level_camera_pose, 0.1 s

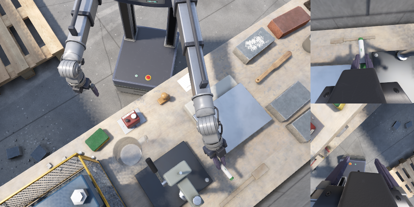R -314 993 381, 0 100 0, -98 0 18, 80. L 265 943 54, 36 79 -49, -81 0 -59, 16. Camera 1952, 0 95 31, 100 0 0
R422748345500600500402500518080 L566736263536579451419500441016

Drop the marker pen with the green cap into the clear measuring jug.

L565736264534579449420497440000
